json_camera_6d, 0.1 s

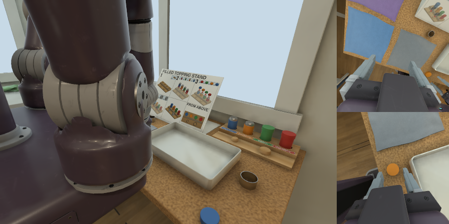R -139 103 602, -32 66 68, 80 -20 57, 56. L -320 -187 856, 3 90 43, 82 22 -52, 94. Base. Camera 393, 2 -93 -37
{"right": {"position": [-0.139, 0.103, 0.602], "rotation": [-0.514, -0.723, 0.462, 0.797, -0.201, 0.570], "gripper": 0.056}, "left": {"position": [-0.320, -0.187, 0.856], "rotation": [0.565, -0.374, 0.736, 0.825, 0.223, -0.520], "gripper": 0.094}, "base": [0.000, 0.000, 0.000]}

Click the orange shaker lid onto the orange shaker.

{"right": {"position": [-0.143, 0.111, 0.609], "rotation": [-0.514, -0.723, 0.462, 0.796, -0.201, 0.570], "gripper": 0.056}, "left": {"position": [-0.320, -0.187, 0.856], "rotation": [0.565, -0.373, 0.736, 0.825, 0.223, -0.519], "gripper": 0.094}, "base": [0.000, 0.000, 0.000]}
